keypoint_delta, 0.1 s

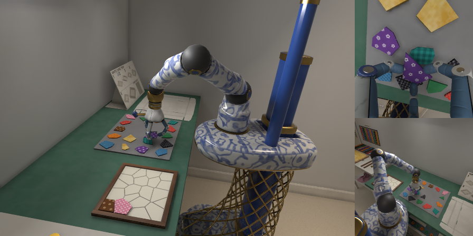R -69 549 1029, 0 100 -1, 32 1 95, 43, tips 0 -30 133, 25 15 132, -25 14 132. Base. Camera 594, 3 40 92, 100 -9 0

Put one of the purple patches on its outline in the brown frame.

R499499435519501512482500488t500503499i496498498m505498498 B500500500
